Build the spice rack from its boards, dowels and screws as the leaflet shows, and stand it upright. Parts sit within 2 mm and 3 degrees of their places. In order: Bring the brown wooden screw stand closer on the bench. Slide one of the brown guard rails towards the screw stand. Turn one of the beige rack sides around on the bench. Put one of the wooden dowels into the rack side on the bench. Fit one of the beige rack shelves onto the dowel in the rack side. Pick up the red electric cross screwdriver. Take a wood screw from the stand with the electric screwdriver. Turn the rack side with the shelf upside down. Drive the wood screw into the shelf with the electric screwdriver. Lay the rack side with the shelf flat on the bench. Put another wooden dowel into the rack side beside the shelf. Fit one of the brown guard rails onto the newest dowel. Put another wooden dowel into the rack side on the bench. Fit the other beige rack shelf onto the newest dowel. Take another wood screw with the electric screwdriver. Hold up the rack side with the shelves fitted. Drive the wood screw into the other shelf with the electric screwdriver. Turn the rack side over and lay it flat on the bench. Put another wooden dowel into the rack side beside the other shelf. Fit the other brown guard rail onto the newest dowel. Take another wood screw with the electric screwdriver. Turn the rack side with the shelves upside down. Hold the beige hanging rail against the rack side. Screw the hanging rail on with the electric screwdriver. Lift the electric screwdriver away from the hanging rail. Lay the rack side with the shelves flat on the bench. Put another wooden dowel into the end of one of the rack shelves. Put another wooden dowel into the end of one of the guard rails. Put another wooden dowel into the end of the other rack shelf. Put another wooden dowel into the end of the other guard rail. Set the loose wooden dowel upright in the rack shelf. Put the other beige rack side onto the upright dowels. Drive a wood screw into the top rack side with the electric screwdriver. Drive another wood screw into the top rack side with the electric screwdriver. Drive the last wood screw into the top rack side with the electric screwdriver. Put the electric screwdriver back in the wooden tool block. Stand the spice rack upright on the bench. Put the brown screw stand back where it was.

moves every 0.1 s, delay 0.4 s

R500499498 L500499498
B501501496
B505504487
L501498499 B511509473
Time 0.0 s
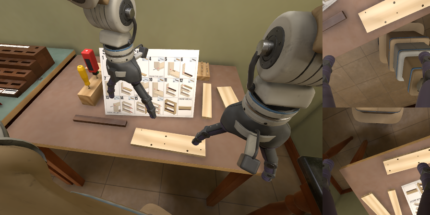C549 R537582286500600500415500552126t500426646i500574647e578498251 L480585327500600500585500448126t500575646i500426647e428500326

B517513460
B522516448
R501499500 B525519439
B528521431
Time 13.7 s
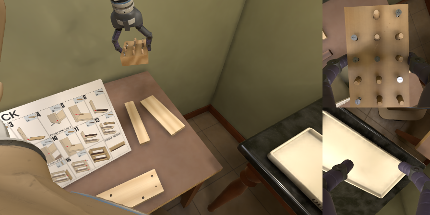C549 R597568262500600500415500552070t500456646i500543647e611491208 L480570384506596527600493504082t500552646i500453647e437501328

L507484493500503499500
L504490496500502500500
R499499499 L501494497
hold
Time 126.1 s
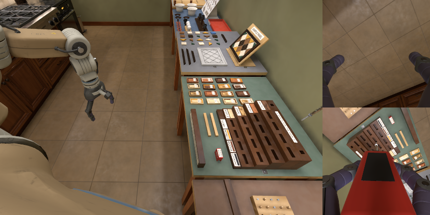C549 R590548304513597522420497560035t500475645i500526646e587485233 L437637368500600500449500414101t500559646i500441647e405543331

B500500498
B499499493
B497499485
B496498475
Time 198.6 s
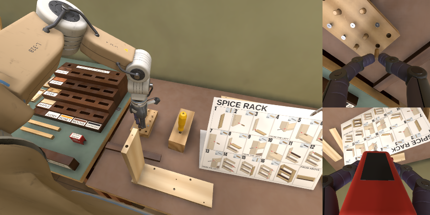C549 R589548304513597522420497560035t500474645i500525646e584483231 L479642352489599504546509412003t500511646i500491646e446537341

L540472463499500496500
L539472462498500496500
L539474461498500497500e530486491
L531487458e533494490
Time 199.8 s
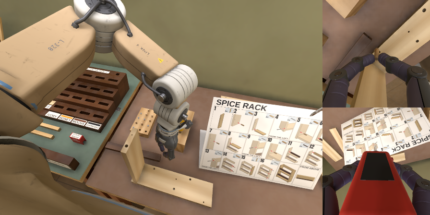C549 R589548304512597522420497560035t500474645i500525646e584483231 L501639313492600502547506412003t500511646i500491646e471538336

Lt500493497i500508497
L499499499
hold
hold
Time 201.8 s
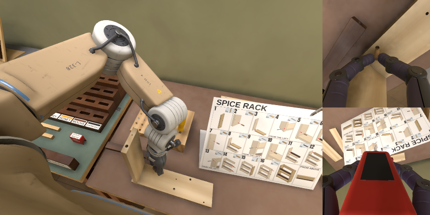C549 R589548304512597522420497560035t500474645i500525646e584483231 L495652309488599503546508412003t500510646i500490646e473549335

hold
L499499499
hold
hold
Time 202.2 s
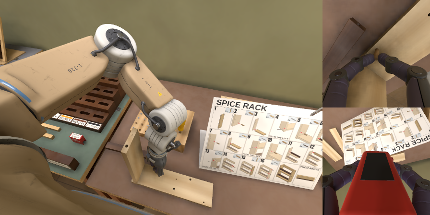C549 R589548304512597522420497560035t500474645i500525646e584483231 L495654309488599503546509412003t500510645i500490647e473550335

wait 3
L500499499t500495498
Lt500498499i500504499
Lt500501500i500499500
Lt500503500i500497500
Lt500504500i500495500
hold
hold
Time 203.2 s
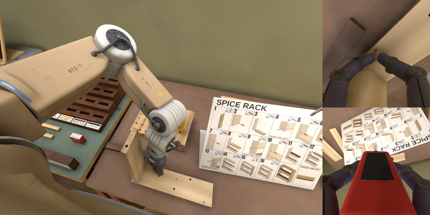C549 R589548304512597522420497560035t500474645i500525646e584483231 L495654309488599503546508412004t500510645i500490647e473550335

Lt500502500
hold
hold
hold
L500496499
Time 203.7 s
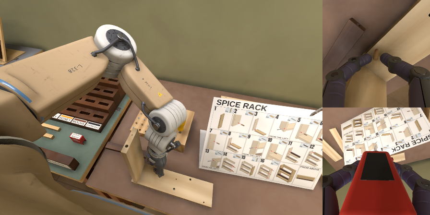C549 R589548304512597522420497560035t500474645i500525646e584483231 L495654309488599503546508412014t500516646i500485647e473551335

L500492500
L500490500
L500490500
L500493500
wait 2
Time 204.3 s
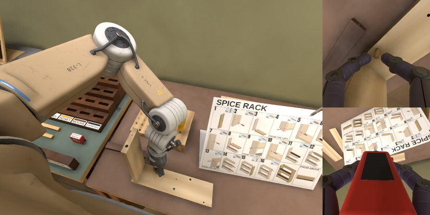C549 R589548304512597522420497560035t500474645i500525646e584483231 L495652310488599503546508412014t500516646i500485647e473549335

Lt500496501i500506500
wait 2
Lt500494500i500506500
Lt500494500i500506500
Lt500494500
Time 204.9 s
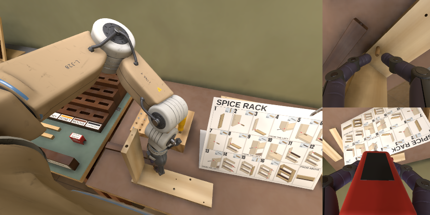C549 R589548304512597522420497560035t500474645i500525646e584483231 L495650310488599503546508412011t500514646i500487647e473548335

Lt500493497i500510495
Lt500482491i500526485
Lt500490495i500515493
L500501499t500496499i500506498
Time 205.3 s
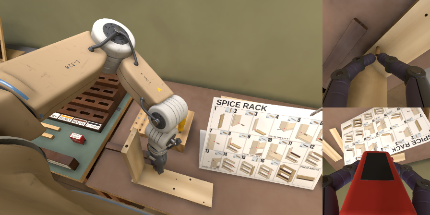C549 R589548304512597522420497560035t500474645i500525646e584483231 L495650310488599503546508412000t500508647i500493647e473548335

L500504499t500497499
L499505499t500498498
L499505499t500495497i500509496
L499506499t500495497i500509496
L499506499t500495498i500509496
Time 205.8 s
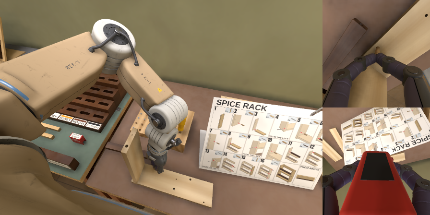C549 R589548304512597522420497560035t500474645i500525646e584483231 L495651310488599503546508412000t500506646i500494647e473549335

L499507499t500494498
L499508499
Lt500495499
hold
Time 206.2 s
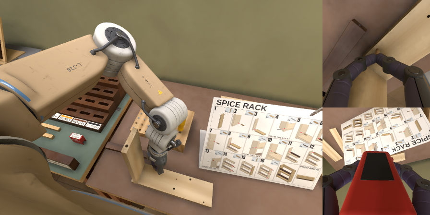C549 R589548304512597522420497560035t500474645i500525646e584484232 L495653310488599503546509412000t500506645i500495646e473550335

hold
L498492500500499500500t500497499i500509497
L499479501501497500500t500507501i500498499
L503466507501490499500t500521501i500481500
L506458514501483498500t500528501i500472500
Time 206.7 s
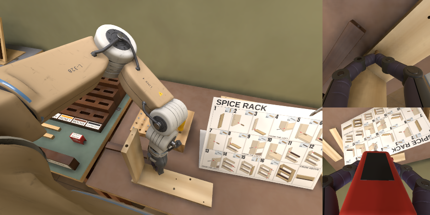C549 R589549304512597522420497560035t500474645i500525646e584484232 L496654310488599503546508412000t500504645i500494646e473551335

L509458520500476498500t500523500
L510463523500473498500
L511464525501471497500
L510464525501471497500e485475501
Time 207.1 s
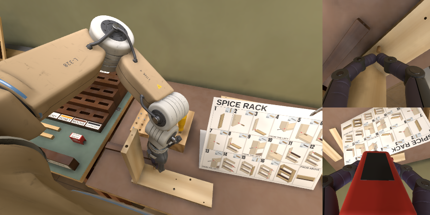C549 R589548304512597522420497560035t500474645i500525646e584483231 L496644312489599503555509417013t500516646i500487646e469541337

L510464524501471497500t500501500e490470497
L511465523501471497500e493474496
L511464524502471497500
L509466524501472498500e495480495
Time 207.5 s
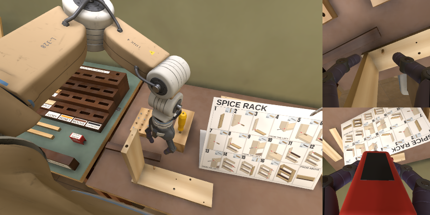C549 R589548304512597522420497560035t500474645i500525646e584483231 L501628322493600500583506445051t500534646i500467647e462531338

L504471525501472498500e495480494
L498478528501472498500
L488487532501471499500
L479495535501472500500
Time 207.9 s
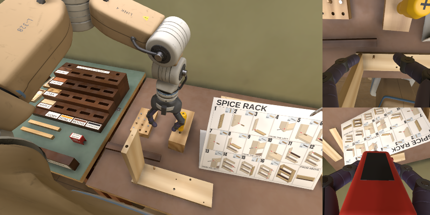C549 R589549304512597522420497560035t500474645i500525646e584484231 L506613333498600499599502486052t500535646i500466647e458520336

L475498537501472500500
L475499537500472500500
L474499538500471500500
L475499537501471500500
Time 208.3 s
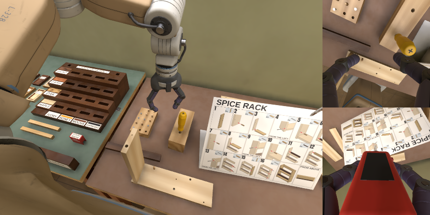C549 R589548304512597522420497560035t500474645i500525646e584483231 L504605346500600499596500528052t500535646i500466647e452518337

L475498537501471501500
L476499536501472501500
L477498535501472500500
L478498531501475501500
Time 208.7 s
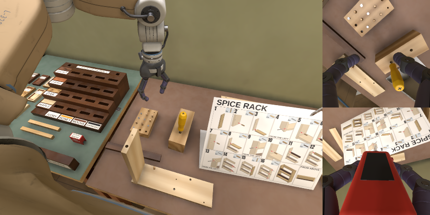C549 R589548304513597522420497560035t500474645i500525646e584483231 L493605363500600499575500566052t500535646i500466647e447521338

L483498524501481501500
L489498517502486500500
L494498507501493500500
hold
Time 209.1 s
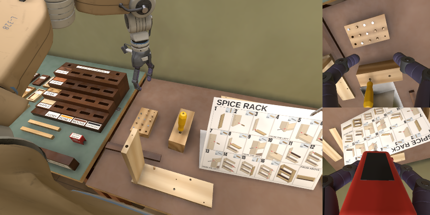C549 R589548304513597522420497560035t500474645i500525646e584483231 L483605379501600499542501591052t500535646i500466647e450524339

L500498498501500501500
hold
B500500499
B502497493
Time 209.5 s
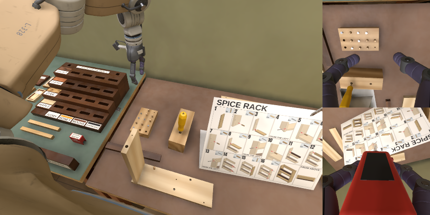C549 R589548304513597522420497560035t500474645i500525646e584483231 L479605386501600499526501597052t500535646i500466647e453526339

B506492480
B510486466
B513481453
B516477442
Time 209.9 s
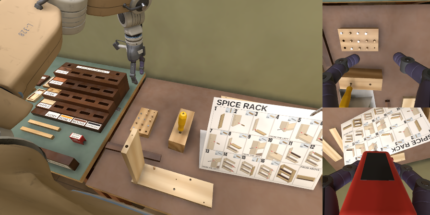C549 R589548304513597522420497560035t500474645i500525646e585483230 L479605386500600500526500597052t500535646i500466647e454526339

B518473434
B520471428
B521469424
B520470426
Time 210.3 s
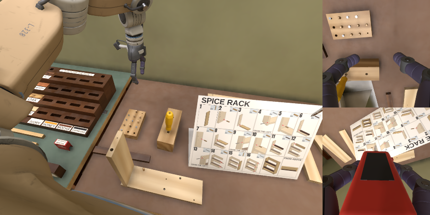C549 R590548303513597522420497561035t500474645i500525646e587483229 L480605386500600500526500596052t500535646i500466647e459526340

B519471431
B518474435
B515479447
B511483458
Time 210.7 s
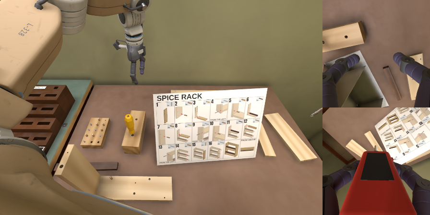C549 R589548303512597522420497561035t500474645i500525646e586483228 L479605386500600500526500596052t500535646i500466647e458526340

B508488472
B504494485
hold
hold
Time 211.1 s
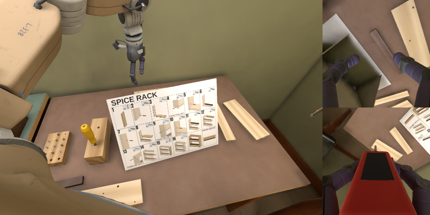C549 R589548303512597522420496560035t500474645i500525646e584483229 L479605386499600500526500596052t500535646i500466647e454526339

hold
hold
L501499497
hold
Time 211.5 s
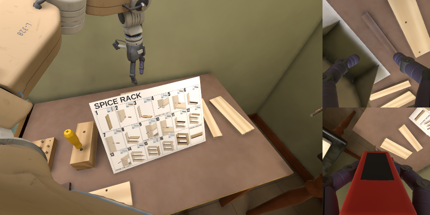C549 R589548303512597522420496560035t500474645i500525646e584483231 L479605386500600500526500596052t500535646i500466647e452526339

hold
hold
L496506499500495500500
L493514501500489500500
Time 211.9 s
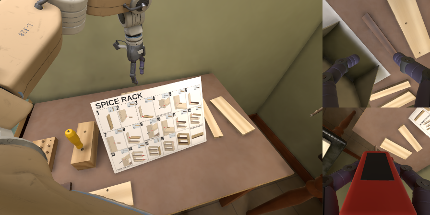C549 R589548304512597522420497560035t500474645i500525646e584483231 L479605386500600500526500596052t500535646i500466647e453526339

L489523504500483500500
L486530506501478500500
L484534507501475500500
L482536505501475499500
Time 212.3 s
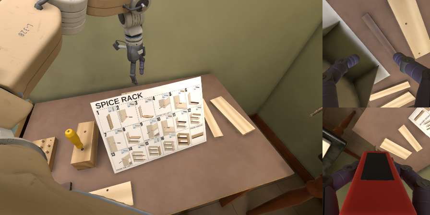C549 R589548304513597522420497560035t500474645i500525646e584483231 L478607387500600500522500598052t500535646i500466647e453528339

L484541498502477494500
L485546489503480489500
L490541481506488483500
L495532476508495480500
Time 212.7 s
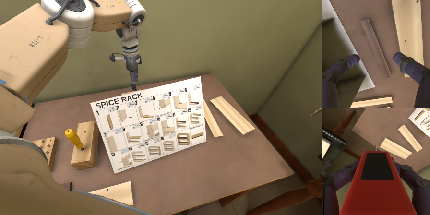C549 R589548304513597522420497560035t500474645i500525646e584483231 L472621390500600500489500599052t500535646i500466647e452539341

L499521478507498482500
L501514483505500487500
L502506490
L501501496501501497500
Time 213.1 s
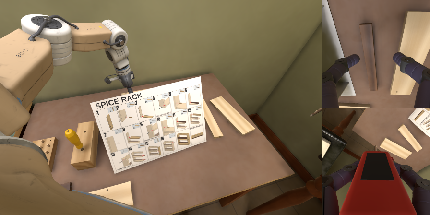C549 R589548303513597522420497560035t500474645i500525646e585483230 L467640386517598506465500594052t500535646i500466647e423550338

hold
L500498498
L500499497500500500500
L498509498
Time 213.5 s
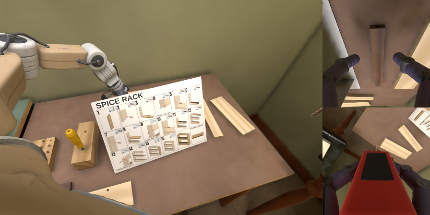C549 R590548304512597522420497560035t500474645i500525646e585483231 L467646381531594512465500594052t500535646i500466647e414554335

L496520499
L496524500
L497524499
L498520498
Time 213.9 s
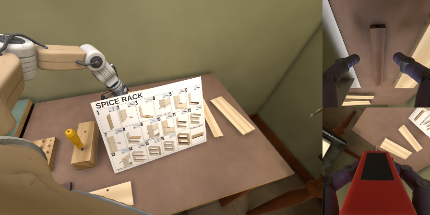C549 R589548304513597522420497560035t500474645i500525646e585483231 L467647381532594512465500594052t500535646i500466647e414555335

L499515498
L500507499
hold
hold
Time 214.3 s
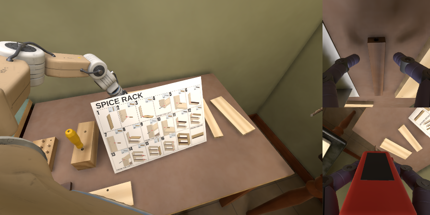C549 R589548304513597522420497560035t500474645i500525646e585483231 L466658381532594512465500594052t500535646i500466647e417560335

L500498498
Lt500495500i500505500
hold
Lt500495500i500505500
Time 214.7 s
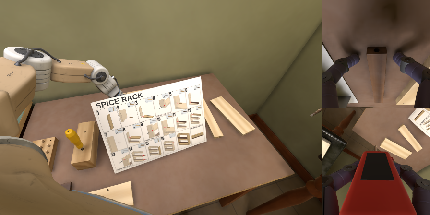C549 R589548304513597522420497560035t500474645i500525646e585483231 L466661381532594512465500594052t500535646i500466647e418562335

Lt500495500i500506500
Lt500495500i500506500
Lt500495500i500506500
Lt500495500i500506500
Lt500495500i500506500
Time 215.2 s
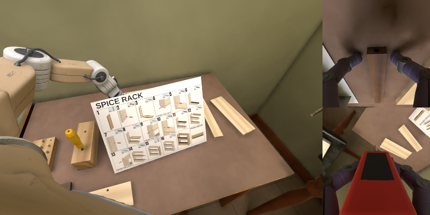C549 R589548304513597522420497560035t500474645i500525646e585483231 L466661381532594512465500594041t500529646i500471647e418562335

Lt500495500i500506500
Lt500499500i500502500
Lt500495498i500508497
Lt500491496i500515494
